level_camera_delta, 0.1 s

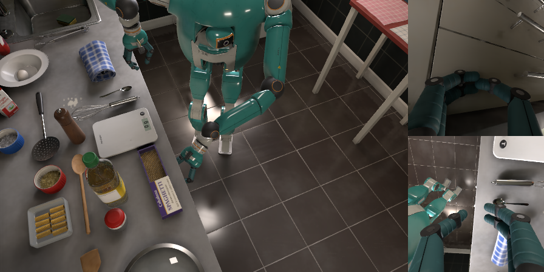R -248 785 843, 0 100 0, -86 0 -50, 30, tips 0 -24 146, 12 23 147, -12 22 147. L -114 1012 447, -59 53 -61, 71 -1 -70, 0, tips 0 7 128, 12 -3 130, -12 -2 129. Base. Camera 1832, 0 84 54, 100 0 0

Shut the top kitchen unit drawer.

R500500500500500500499t500501499i500500500m500500500 L497501498500500500500t500500499i500500500m500499501 B500500500
